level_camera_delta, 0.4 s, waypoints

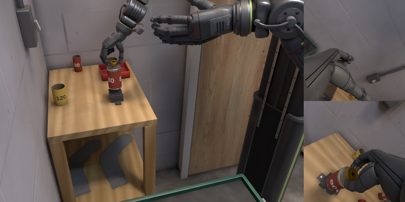R -141 452 977, 3 100 2, -93 3 -36, 33, tips 13 17 105, 20 62 105, 5 62 105, -9 36 47, -18 35 43. L 44 149 560, -67 -2 74, 72 -28 64, 81, tips 13 10 103, 18 -89 104, 3 -89 105, -11 -90 102, -24 -88 86. Base. Camera 1474, 0 54 84, 100 0 0

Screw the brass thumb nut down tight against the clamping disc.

R499499500503421497509t499494500i500504500m500505500r500497506l501498506 L499500500500500500500 B500500500
